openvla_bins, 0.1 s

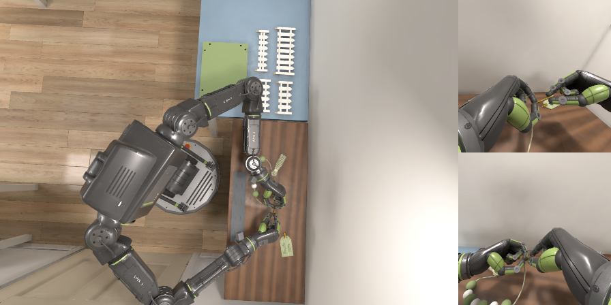R 177 259 1101, 30 -66 69, 95 13 -29, 0, tips 15 39 125, 16 55 125, 6 44 68, -10 42 60, -21 40 55. L 192 238 1138, 0 93 37, -97 -9 23, 0, tips 18 -38 105, 19 -51 107, 7 -45 63, -10 -43 56, -22 -42 50. Base. Camera 1263, 0 -11 -99

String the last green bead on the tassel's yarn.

128 128 128 128 128 128 0 128 128 128 128 128 128 128 128 128 128 128 128 128 128 128 128 128 128 128 128 128 0 128 128 128 128 128 128 128 128 128 128 128 128 128 128 128 141 129 138
